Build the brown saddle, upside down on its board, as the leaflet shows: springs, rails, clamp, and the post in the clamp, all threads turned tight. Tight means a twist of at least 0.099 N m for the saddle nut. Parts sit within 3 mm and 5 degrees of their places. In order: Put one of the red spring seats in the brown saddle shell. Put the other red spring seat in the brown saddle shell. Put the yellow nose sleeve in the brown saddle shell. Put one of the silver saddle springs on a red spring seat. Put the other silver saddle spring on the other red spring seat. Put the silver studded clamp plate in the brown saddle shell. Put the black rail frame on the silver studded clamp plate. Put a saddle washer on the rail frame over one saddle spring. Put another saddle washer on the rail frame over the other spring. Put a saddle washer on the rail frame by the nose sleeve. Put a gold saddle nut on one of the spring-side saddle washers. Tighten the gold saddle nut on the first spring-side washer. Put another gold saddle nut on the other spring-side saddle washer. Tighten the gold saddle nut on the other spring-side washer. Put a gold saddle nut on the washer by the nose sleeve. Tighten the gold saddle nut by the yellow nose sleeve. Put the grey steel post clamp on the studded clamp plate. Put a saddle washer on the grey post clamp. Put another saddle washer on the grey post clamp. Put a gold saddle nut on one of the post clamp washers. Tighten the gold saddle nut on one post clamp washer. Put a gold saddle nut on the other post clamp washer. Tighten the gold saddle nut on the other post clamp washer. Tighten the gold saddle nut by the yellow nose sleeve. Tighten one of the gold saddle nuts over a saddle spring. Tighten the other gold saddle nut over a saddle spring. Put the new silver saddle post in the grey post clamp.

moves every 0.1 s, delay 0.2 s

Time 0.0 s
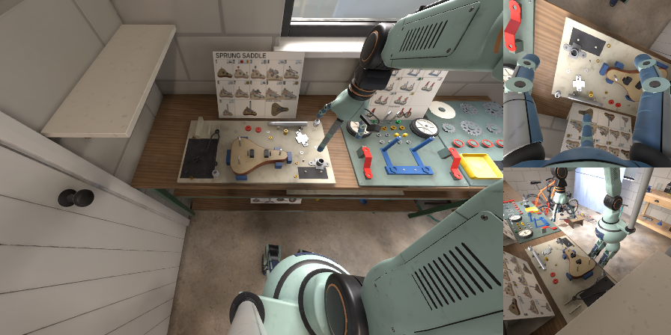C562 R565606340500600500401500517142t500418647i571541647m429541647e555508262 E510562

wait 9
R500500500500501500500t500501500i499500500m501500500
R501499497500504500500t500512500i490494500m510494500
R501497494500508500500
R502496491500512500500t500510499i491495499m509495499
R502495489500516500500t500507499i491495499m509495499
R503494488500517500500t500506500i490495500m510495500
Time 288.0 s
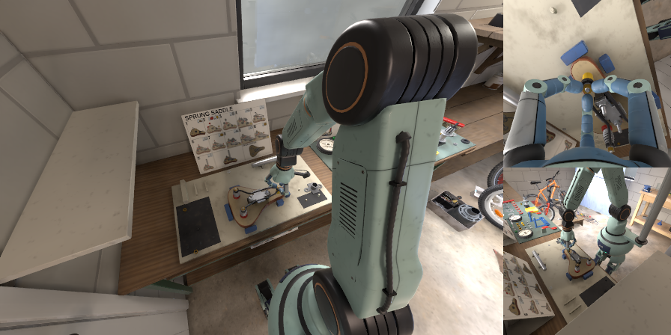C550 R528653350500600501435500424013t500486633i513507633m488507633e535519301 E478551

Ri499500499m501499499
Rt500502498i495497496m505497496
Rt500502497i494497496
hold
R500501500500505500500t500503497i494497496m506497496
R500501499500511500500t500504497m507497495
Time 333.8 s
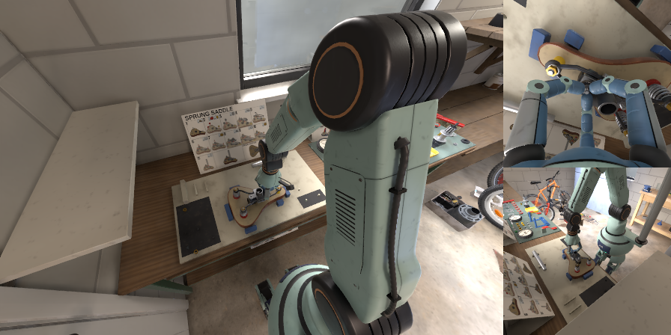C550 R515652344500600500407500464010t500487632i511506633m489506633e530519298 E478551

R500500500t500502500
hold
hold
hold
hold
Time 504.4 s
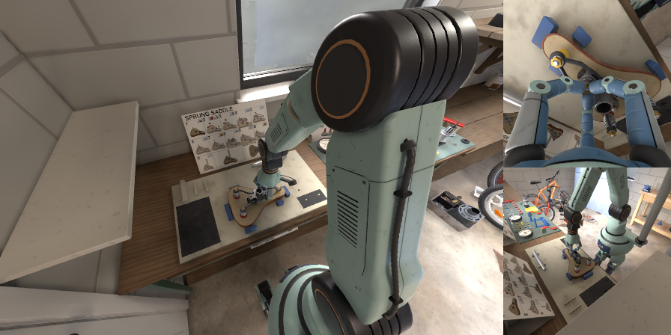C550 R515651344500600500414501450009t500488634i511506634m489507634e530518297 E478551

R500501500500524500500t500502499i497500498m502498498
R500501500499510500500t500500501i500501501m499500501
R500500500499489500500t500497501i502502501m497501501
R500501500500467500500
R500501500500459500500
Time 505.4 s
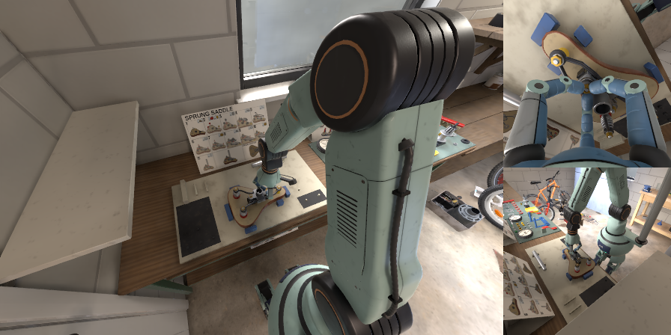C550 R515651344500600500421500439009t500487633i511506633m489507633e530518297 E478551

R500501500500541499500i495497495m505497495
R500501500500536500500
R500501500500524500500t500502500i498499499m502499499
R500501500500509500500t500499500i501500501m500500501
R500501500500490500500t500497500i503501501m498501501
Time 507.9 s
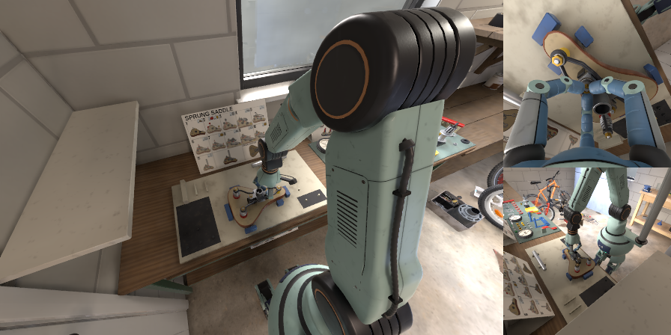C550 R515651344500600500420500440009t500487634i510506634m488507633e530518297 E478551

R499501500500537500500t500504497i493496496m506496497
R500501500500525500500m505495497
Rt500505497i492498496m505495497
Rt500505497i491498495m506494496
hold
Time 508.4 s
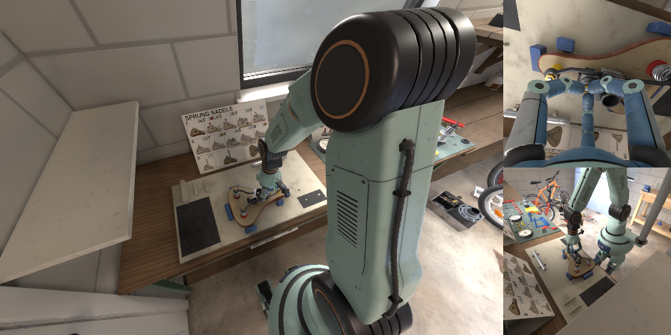C550 R515651344500600500400500493008t500488632i510504633m490507633e530518297 E478551

Rt500506496i490498494m507493495
R500500500t500507496i489498494m508492494
hold
Rt500508495i488497493m509491493
Rt500508494i487496492m509490492
Rt500507495i489497493m509492493
Rt500503498i495499497m504496497
R500501501500499500500t500499500i501500500m500501500
R500501501500484500500t500497500i503502500m498502500
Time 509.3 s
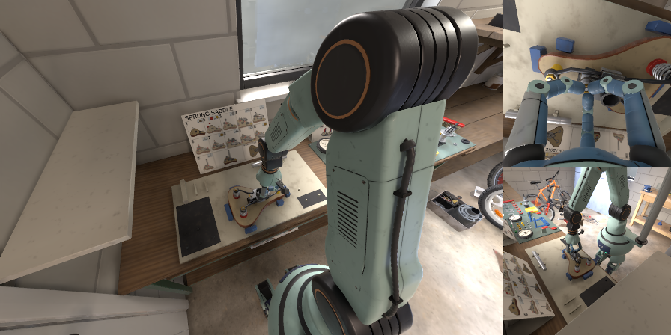C550 R515651344500600500400500493007t500488633i510504633m490507633e530518297 E478551

R500501501500465500500m497502500
R501501500500460500500i502501500
R500500500500466500500t500504500i496499500m503496500
R500500500500479500500t500506500i499500500
R500500500500494500500
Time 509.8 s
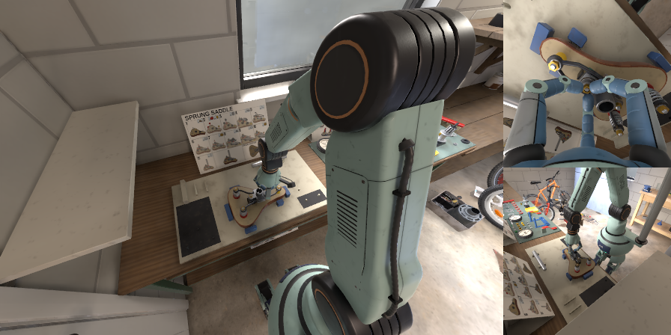C550 R515651344500600500411500454013t500485633i512506633m488509633e530518297 E478551

R500501500500516500500t500502498i496498497m502498497
R500501500500536500500t500503496i494496496m505496495
R500501499500540500500
R500501500500534500500t500503498i494497497m505497497
R500501500500521500500t500502500i498499499m502499499
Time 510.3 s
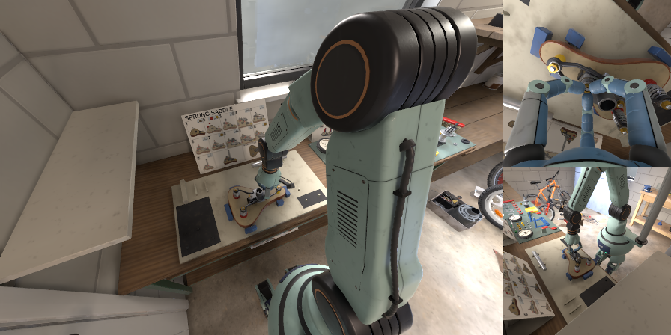C550 R515651344500600500405500468009t500488633i511506633m489507633e530518297 E478551

R500501500500507500500t500500501i501501500m500501500
R500501500500485500500t500498500i502502500m498501500
R500501500500464500500m498501500
R500501500500460500500t500498500
R500500500500466500500t500504500i496498500m503497500
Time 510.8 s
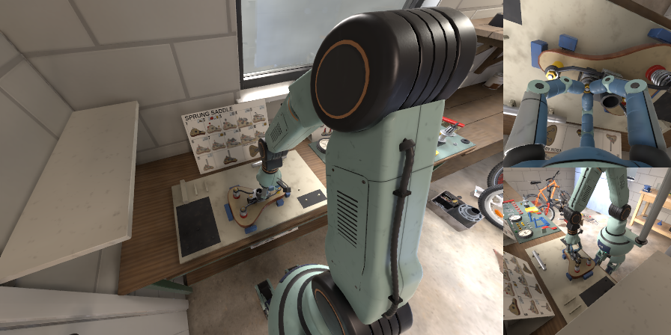C550 R515651344500600500403500476011t500487633i512506633m489507633e530518297 E478551

R500500500500479500500t500506500i495498500m505497500
R500500500500494500500m505497499
R500500500500516500500t500502498i498499498m502498498
R500501500500536500500t500504496i494497495m505496495
R500501500500540500500
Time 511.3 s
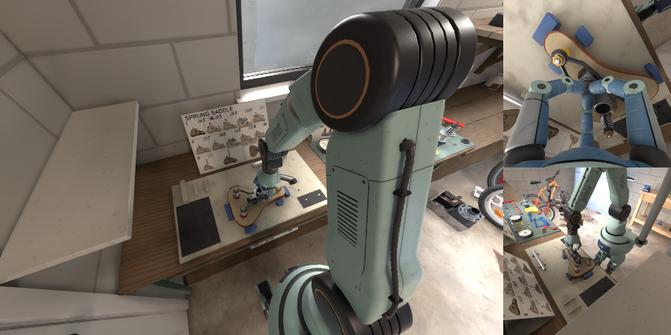C550 R515651344500600500419500442008t500489634i511506634m490506634e530518297 E478551

R500501500500534500500t500503498i496497497m504497497
R500501500500522500500t500501499i499499499m502499499
R500501500500507500500t500499500i501500500m500501500
R500501500499485500500t500497500i503501500m498502500
R500500500499464500500i503502500m497502500
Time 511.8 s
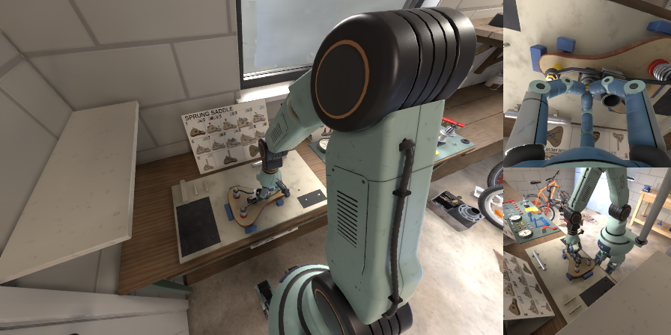C550 R515651344500600500400500493008t500488633i510506633m490506633e530518297 E478551

R500500500500460500500
R500500500501466500500t500504500i496498500m503498500
R500500500500480500500t500505500m505497500
R500500500500493500500t500505500
R500501500500515500500t500502498i498499498m503498498
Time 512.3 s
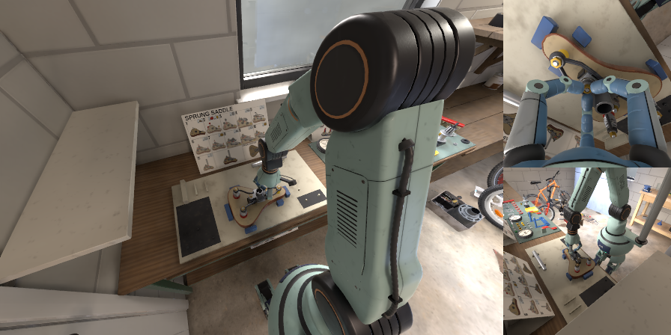C550 R515651344500600500417500444012t500487633i513507633m488507633e530518297 E478551

R499501500500536500500t500504496i495497495m506497495
R499501500500542500500
R500501499500534500500t500503498i495498497m504497497
R500501499500521500500t500502499i498499499m501499499
R500501500500506500500t500499500i500501500m499500500
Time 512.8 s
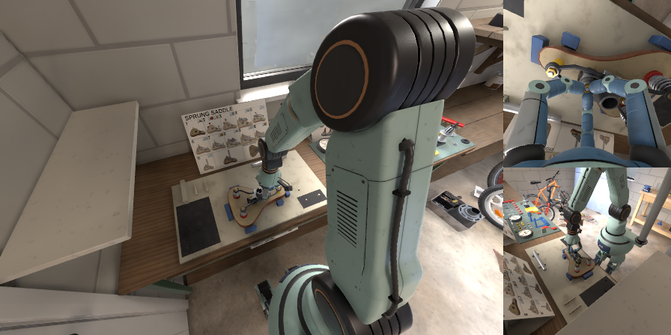C550 R515651344500600500402500481009t500488633i512506633m490507633e530518297 E478551

R500501500500485500500t500497500i502502500m497502500
R500501500500464500500
R500500500500460500500
R500500500500467500500t500504500i497498500m504497500
R500500500500480500500t500506500i495497500
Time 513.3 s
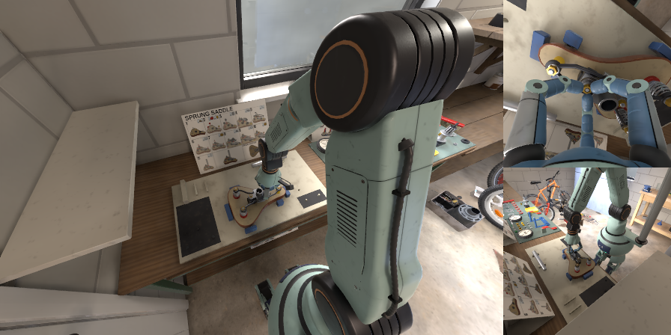C550 R515651344500600500408500460014t500485633i513507633m487508633e530518297 E478551

R500500500500494500500
R500500500500515500500t500501499i499500499m501499499
R500500500500536500500t500504496i495497495m506496495
R500501500500540500500
R500501500500535500500t500504498i495497497m505497497
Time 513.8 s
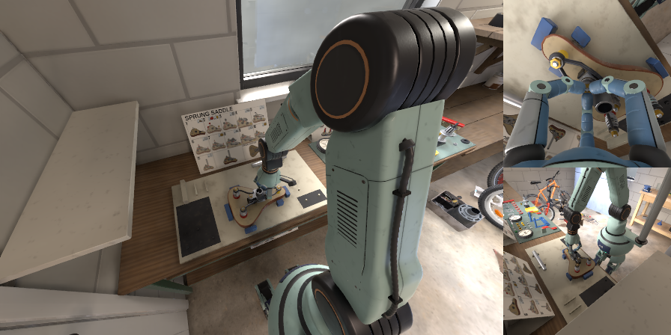C550 R515651344500600500412500453008t500488633i511506633m490506634e530518297 E478551

R500500500500520500500t500501499i498499499m502499499
Rt500499501i501500501m499501501
R500501500500485500500t500497500i503501500m497502500
R500501500500464500500
R500501500500460500500t500497500
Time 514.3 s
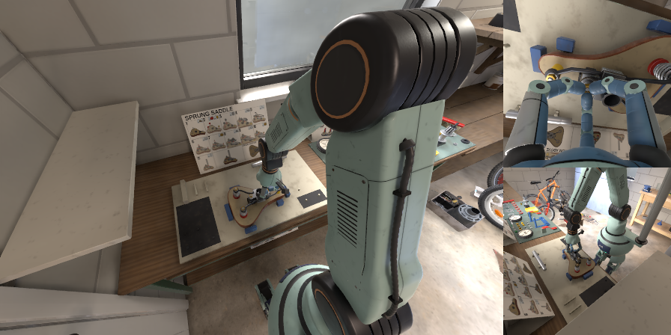C550 R515651344500600500401500490008t500488633i511506633m489506633e530518297 E478551

R500500500500467500500t500504500i496498500m504498500
R500500500500479500500t500506500
R500500500500494500500m505497500
R500500500500515500500t500503497i496497496m505497496
R499501500500536500500t500503496i495497495m506497494
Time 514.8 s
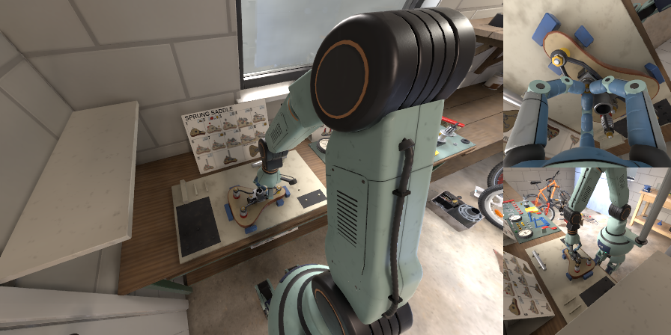C550 R515651344500600500421500439009t500488634i511507634m489506634e530518297 E478551

R499501500500540500500
R500501499500535500500i495498497m504497497
R500500499500521500500t500502499i497500499m501499499
R500500500499506500500t500499501i501501501m499500501
R500501500499485500500t500497501i503502501m497501501
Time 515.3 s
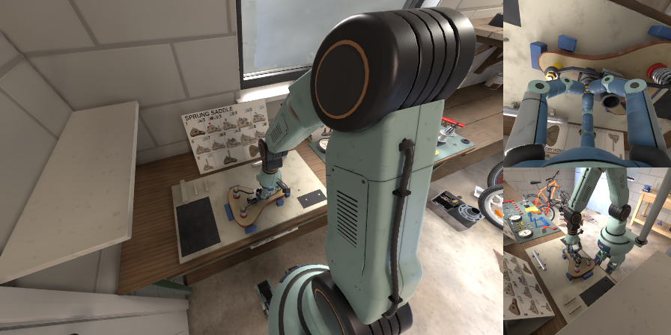C550 R515651344500600500400500491009t500488632i512505632m490507633e530518297 E478551

R500501500500465500500
R500500500500459500500
R500500500500465500500t500505499i496499499m504497499
R500500500500479500500t500506499i494498499m505496499
R500500500500494500500t500506499m505497499
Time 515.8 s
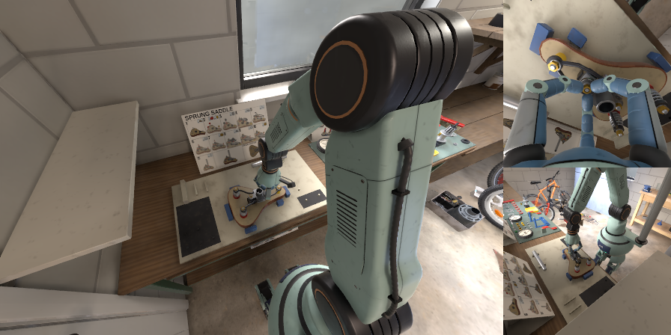C550 R515651344500600500414500449014t500485633i514507633m487508634e530518297 E478551

R500500500500516500500t500502499i498499499m503498498
R500501500500536500500t500504497i495497496m506496495
R500501500500541500500
R500501500500534500500t500504497
R500501500500521500500i495497496
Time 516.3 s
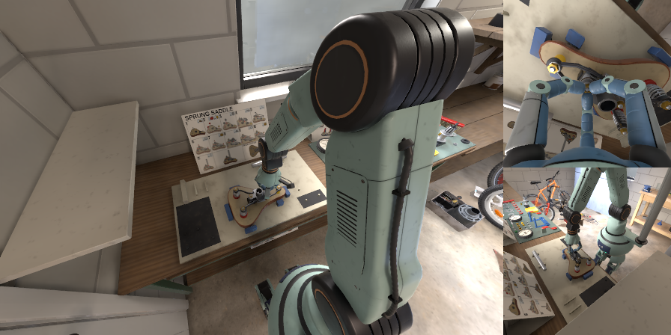C550 R515651344500600500405500468009t500488633i511506633m489506634e530518297 E478551

Rt500505496i494497495m507496494
R500500500500502500500
Rt500506496i493496495m509495494
Rt500506496i492495494m509495494
Ri493495495m508496495
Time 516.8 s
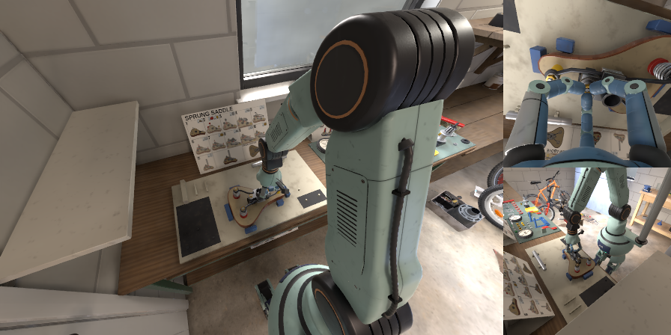C550 R515651344500600500400500494008t500488633i511507633m489506633e530518297 E478551

R499501500t500502499i497498498m503499498
R499501500500498500500t500499500i501500500m499501500
R499501500500483500500t500497500i503501500m498502500
R499501500500464500500
R499501500500460500500i502501500
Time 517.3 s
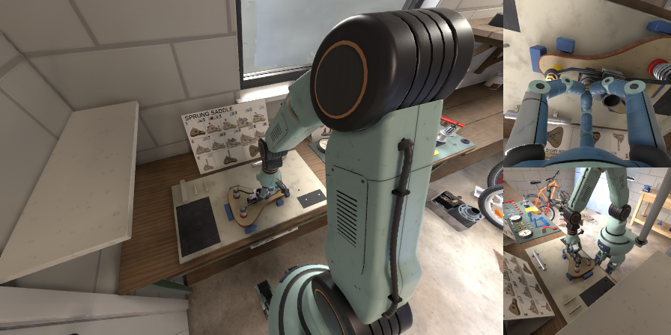C550 R515651344500600500400500493008t500488632i510507632m489505633e530518297 E478551

R500501500500466500500t500500501i497498500m504498500
R500500500500480500500t500501500m505498500
R500500500500494500500i496497500m505498500
R500500500500516500500t500504498i496498497m504498496
R500501500500536500500t500504497i496497496m504498495
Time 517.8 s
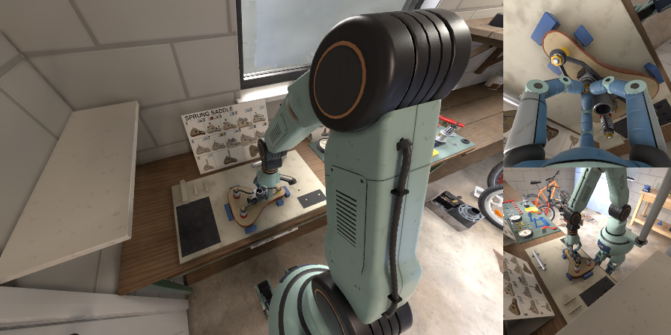C550 R514651344500600500421500439010t500486633i511507633m489506634e530518297 E478551

R500501500500541500500i496498496
R500501499500534500500t500503498i496498497m503498497
R500500499500520500500t500501499i498499499m501499499
R500500499500506500500t500499501i501500501m500500501
R500501500500485500500t500498501i502501501m499501501
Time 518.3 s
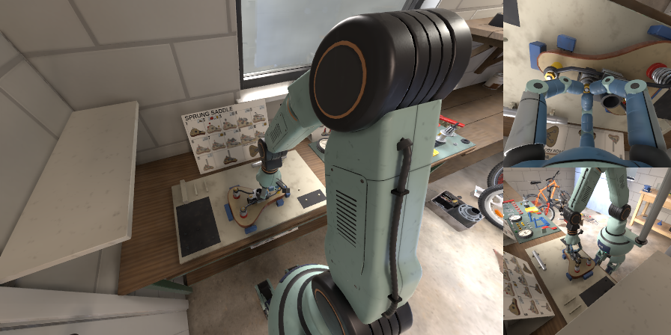C550 R514651344500600500400500490010t500486632i511506632m490506632e530518297 E478551

R500501500500464500500
R500501500500460500500t500499500
R500500500500467500500t500504500i496498500
R500500500500480500500t500506500m500499500
R500500500500494500500i495497500
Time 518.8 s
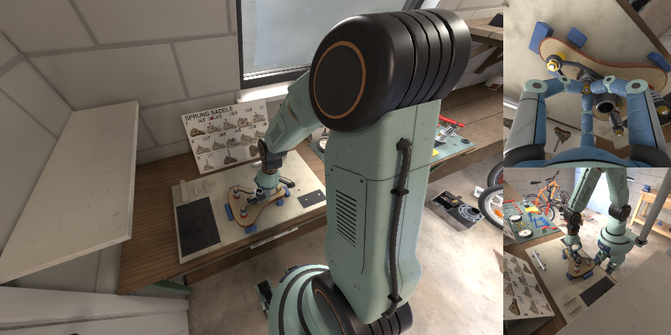C550 R514651344500600500414500449013t500485633i512507633m489507633e530518297 E478551

R500500500500515500500t500502497i496498496m504497497
R499500500500536500500t500502496i495497495m506497496
R499501500500540500500
R500501500500534500500t500503498i497498497m504498498
R500500500500521500500t500501500i499499500m501500500
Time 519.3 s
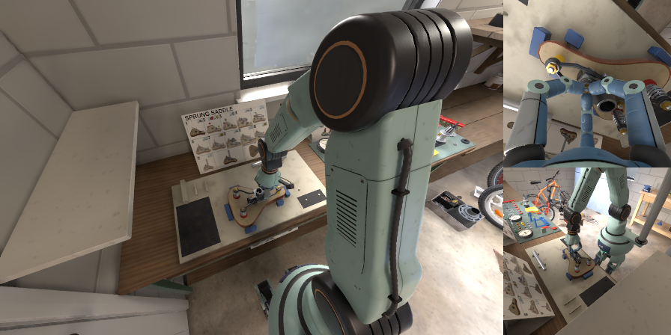C550 R514651344500600500405500469008t500487632i510506632m489505632e530518297 E478551

R500500500500507500500t500500501i501501501m499501501
R500501500500484500500t500498500i502501500m498501500
R500501500500464500500t500498500i502501500
R500500500500460500500
R500500500500466500500t500504500i497498500m503499500
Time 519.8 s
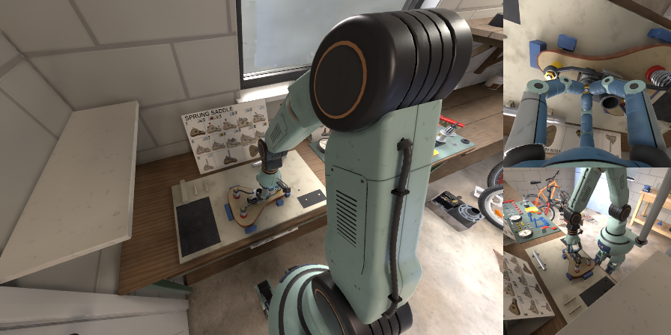C550 R514651344500600500403500476010t500486632i511506633m488506632e530518297 E478551

R500500500500480500500t500505500i496497500m504498500
R500500500500494500500t500500501i499500500m504498500
R500501500500515500500t500503498i496497497m504498497
R500501500500536500500t500504497i495497496m505498496
R500501500500541500500t500504497m504498496
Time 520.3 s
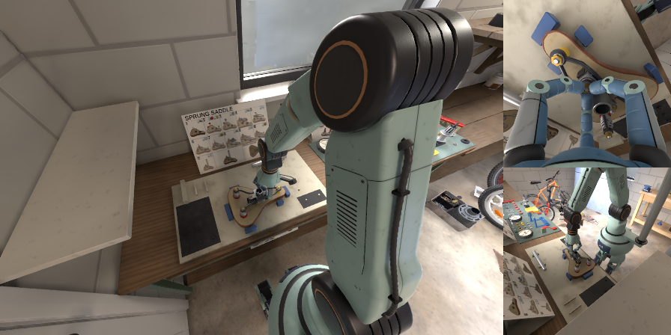C550 R514651344500600500419500441010t500486634i511507634m489506633e530518297 E478551

R500501500500535500500t500503498i496498497m503498497
R500501500500521500500t500501499i498500499m501498499
Rt500499501i501501501m499500501
R500501500500486500500t500497501i502502501m498501501
R500501500500465500500
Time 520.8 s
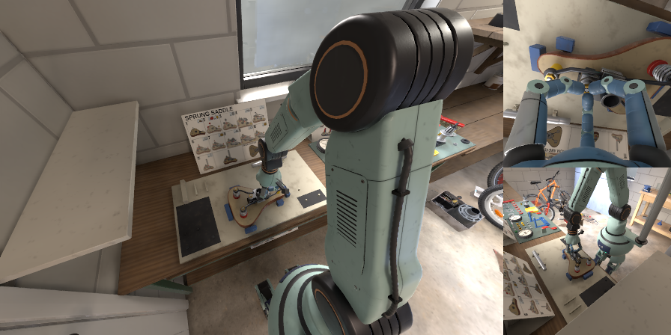C550 R514651344500600500400500492008t500487632i510505632m490507632e530518297 E478551

R500501500500460500500
R500500500500466500500t500504500i497498500m503498500
R500500500500480500500t500506500i495497500m504497500
Rt500503500i499499500
R500500500500515500500t500503497i495497496m504497496
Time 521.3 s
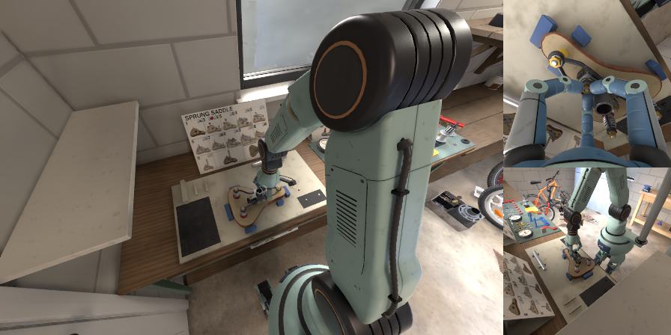C550 R514651344500600500419500441010t500486633i511507633m489507633e530518297 E478551

R500501500500536500500t500503496i495496495m505497495
R500501500500541500500
R500501500500534500500t500503498i496498497m504497497
R500501500500520500500t500501500i498500499m501499499
Rt500499501i500501501m499500501
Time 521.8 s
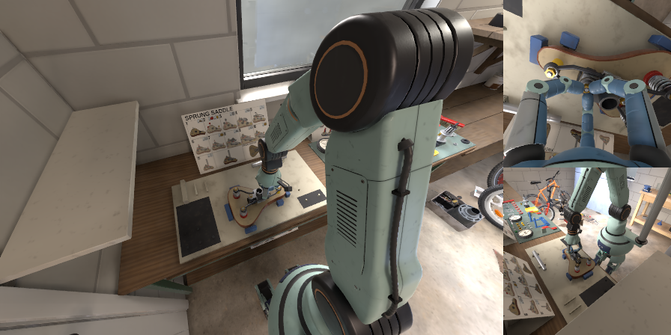C550 R514651344500600500402500481009t500487632i511505633m490507633e530518297 E478551

R500501500500485500500t500498501i502502501m497500501
R500501500500464500500
R500501500500459500500t500498500
R500500500500466500500t500504499i496498499m504497499
R500500500500479500500t500506499i495497499m505497499
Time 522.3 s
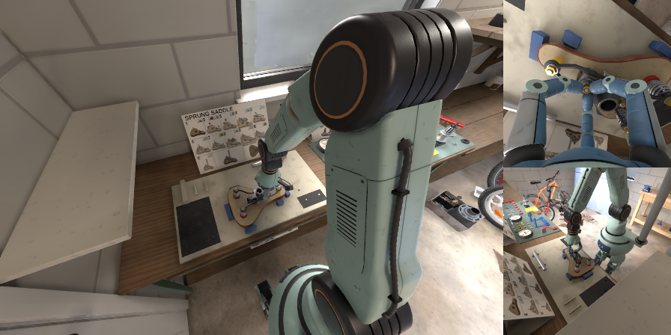C550 R514651344500600500408500461013t500485633i512507633m488507633e530518297 E478551

R500500500500494500500i495497499m505497499
R500500500500515500500t500503498i495497496m504497497
R500501500500536500500t500503497m505497495
R500501500500541500500i495497495
R500501500500535500500i496498497m504498497
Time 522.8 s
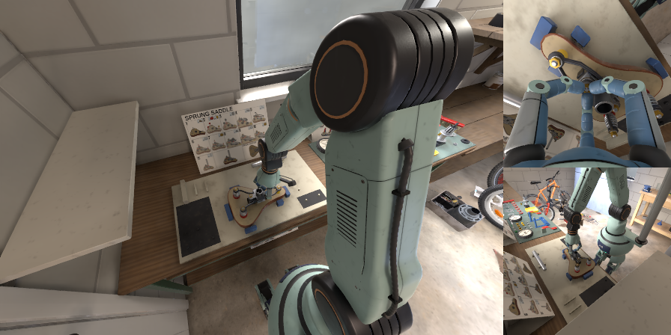C550 R514651344500600500412500452008t500487633i510506634m490506634e530518297 E478551

R500500500500521500500t500501499i498499499m502499499
R500500500500506500500t500499501i501500501m500500501
R500501500500484500500t500497501i503501501m498501501
R500501500499464500500
R500501500499460500500t500498500i502501500
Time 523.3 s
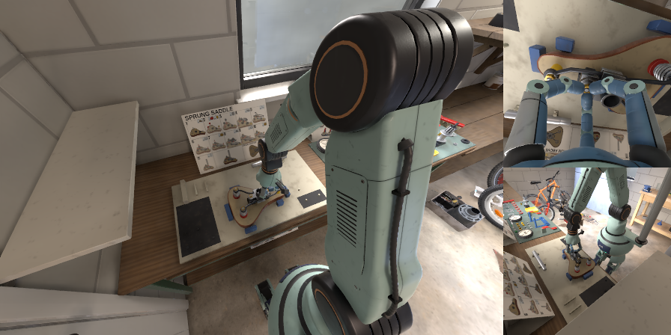C550 R514651344500600500400500493009t500487633i510506633m489506633e530518297 E478551

R500500500500467500500t500505499i496498499m505498499
R500499500501479500500t500506499i494497499m506497499
R500500500500494500500i497498499m502499498
R500500500500516500500t500503497i495497496m506497495
R500501500500536500500i495497495
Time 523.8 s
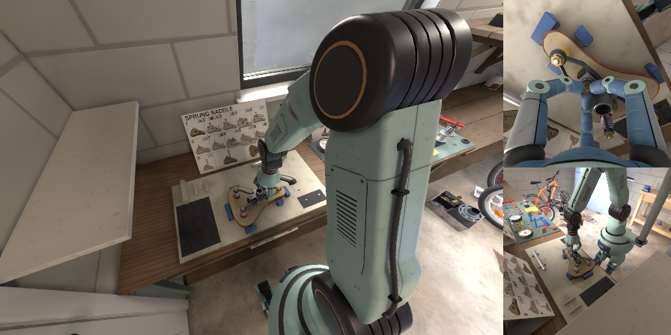C550 R514651344500600500420500439010t500487633i511507634m489506634e530518297 E478551

R500501499500539500500
R500501500500533500500
R500501500500521500500
hold
hold
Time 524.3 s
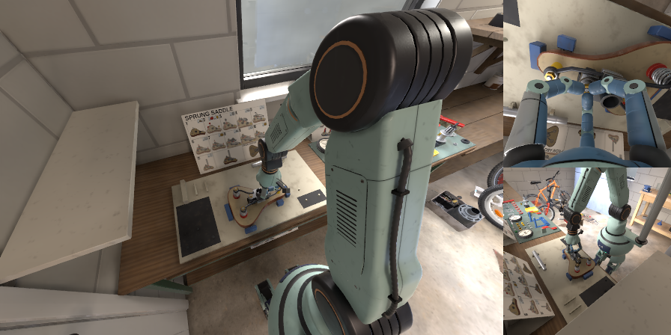C550 R514651344500600500401500487008t500487632i510505632m490506633e530518297 E478551

R500500500
R500500500500496500500t500501499i498499499m502499499
R500500500500479500500t500499500i501500500m499500500
R500500500500462500500t500498500i502501500m498501500
R501500500500461500500
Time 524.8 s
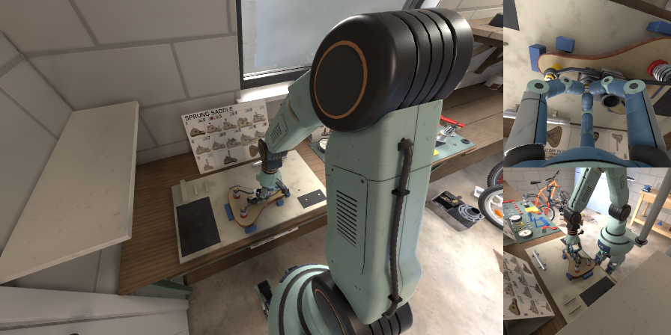C550 R514651344500600500401500487008t500487632i510505632m490506633e530518297 E478551

R501500500500470500500t500504500i500501500m501500500
R500500500500483500500i500501500m501500500
R500500500500497500500t500505501m501500500
R500501499500520500500t500501499i498498499m503498498
R499501499500538500500t500505495i492495494m509494493
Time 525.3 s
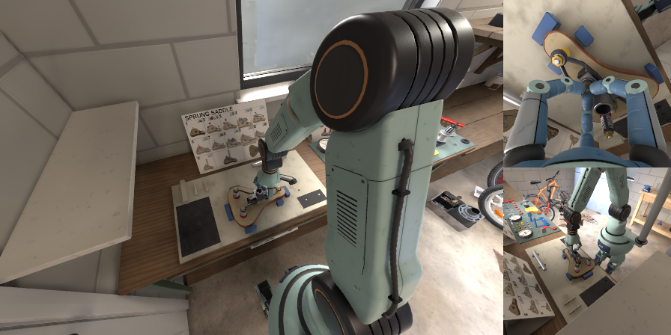C550 R515651344500600500421500439010t500488633i511507632m489507633e530518297 E478551

R499501499500540500500t500509492i486492489m514491488
R500501499500533500500t500508494i488494492m511493491
R500500500500518500500t500503499i496499498m503497498
R500500500500503500500t500499501i502502501m498501501
R500501500500480500500t500498501m497501501
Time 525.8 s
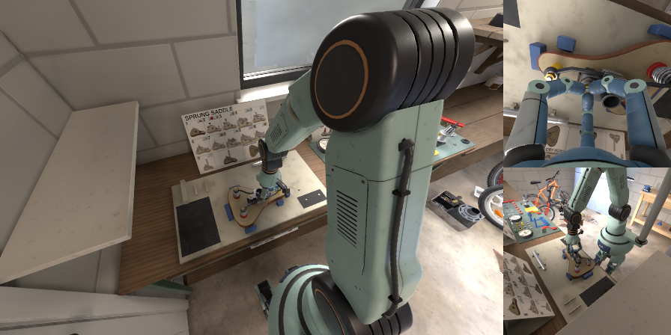C550 R515651344500600500400500491008t500488632i511505632m490507632e530518297 E478551

R500501500500462500500
R500500500500461500500i500501500
R500500500500469500500t500501500i495498500m504497500
R500500500500482500500t500501500
R500500500500497500500m502498499
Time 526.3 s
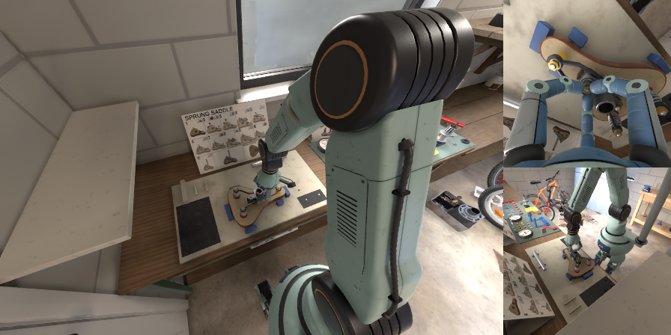C550 R515651344500600500415500447012t500487633i512507632m488508633e530518297 E478551

R500501500500520500500t500504497i496498496m505497495
R500501500500538500500
R500501500500539500500
R500501500500533500500t500503498i496498497m504498497
R500500500500519500500t500501500i498499500m501499500
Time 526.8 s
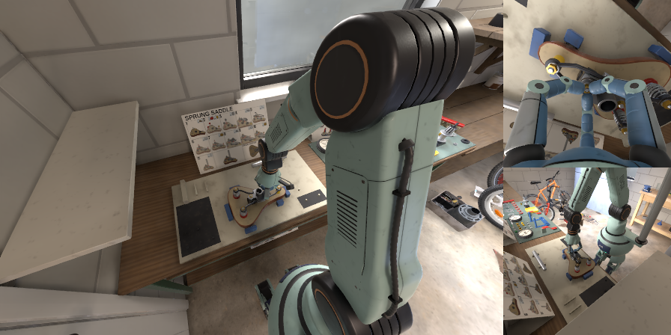C550 R515651344500600500404500470009t500487632i511506632m489507633e530518297 E478551

R500500500499503500500t500499500i501500500m499500500
R500500500500480500500t500498500i501501500m498500500
R500501500500462500500t500498500
R500500500500460500500
R500500500500469500500t500505500i496498500m504498500
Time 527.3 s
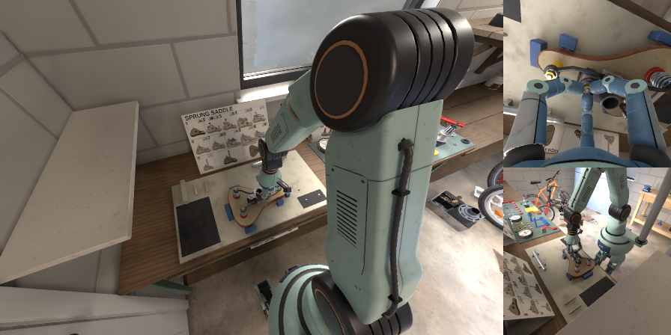C550 R515651344500600500402500481011t500487632i512506632m488507633e530518297 E478551

R500500500500482500500
R500500500500497500500t500505500i495498500m505498500
R500500500500520500500t500502498i497498497m503498497
R500501500500539500500t500503497i495497495m505497495
R500502500500541500500
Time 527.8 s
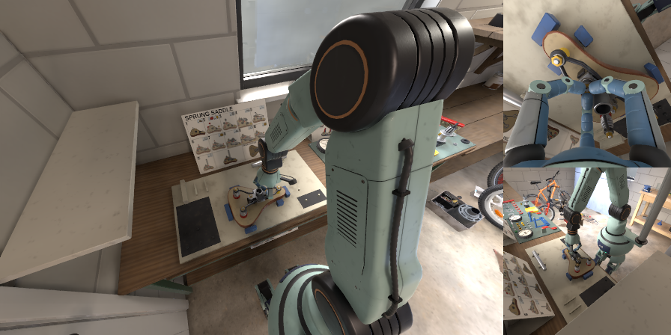C550 R515651344500600500420500440008t500489633i510506634m489506634e530518297 E478551

R500501500500532500500t500502498i496498497m504498497
R500501500500518500500t500501500i499499500m501499500
R500501500500503500500t500499501i501500501m499501501
R500500500500480500500t500497501i503502501m497502501
R500501500500462500500
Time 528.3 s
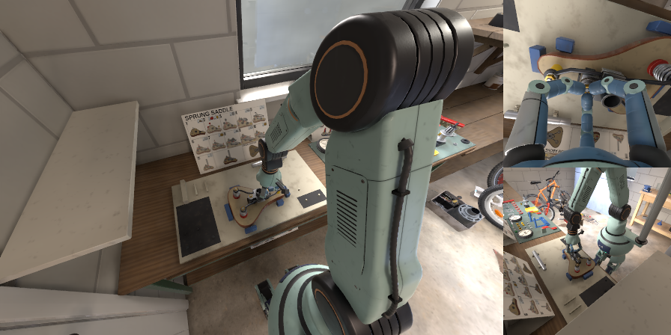C550 R515651344500600500400500493008t500488632i510506632m489506633e530518297 E478551

R500501500500460500500
R500500500500468500500t500506499i495497499m505497499
R500500500500482500500t500506499i495497499
R500500500500497500500t500501499i495497499
R500500500500520500500t500503498i496498497m504498497
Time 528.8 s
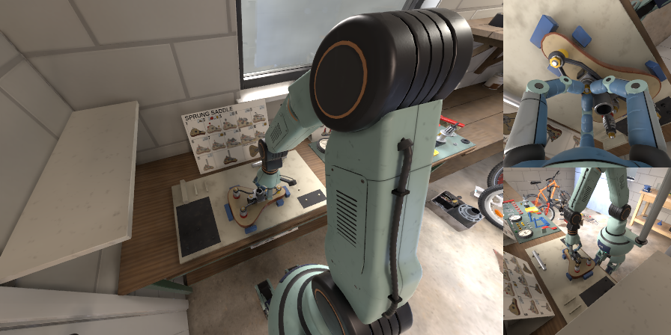C550 R515651344500600500420500440010t500488633i511506633m488507633e530518297 E478551

R500501500500538500500t500504496i495497495m505497495
R500501500500540500500t500504497
R500501500500532500500t500503498i496498497m503497497
R500500500500518500500t500501500i498499500m501499500
R500500500500503500500t500499501i501500501m499500501
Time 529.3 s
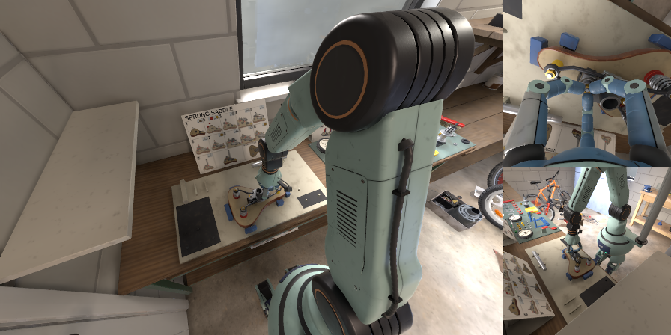C550 R515651344500600500401500483009t500488633i511506633m489507633e530518297 E478551

R500501500500481500500t500497500i502501500m497501500
R500501500500462500500t500497500m498501500
R500501500500461500500i502501500
R500500500500469500500t500506500i495498500m505497500
R500500500500482500500t500506500
